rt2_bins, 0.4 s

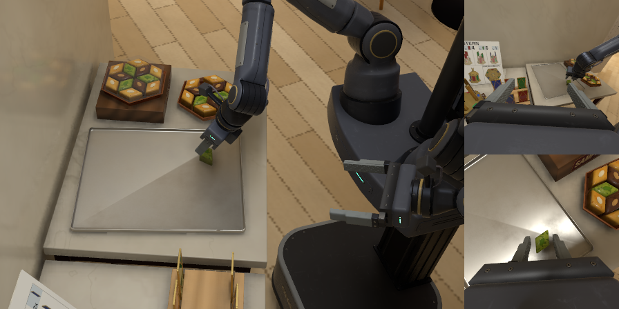R 508 -140 58, 31 -33 -89, -72 -69 0, 45. L 368 258 304, 76 -57 -29, -59 -80 2, 110. Base. Camera 806 818 1104, -25 -63 -73, -95 30 6

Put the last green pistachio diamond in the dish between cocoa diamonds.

0 129 128 116 127 127 128 165 128 128 128 128 128 128 0 128 128 128
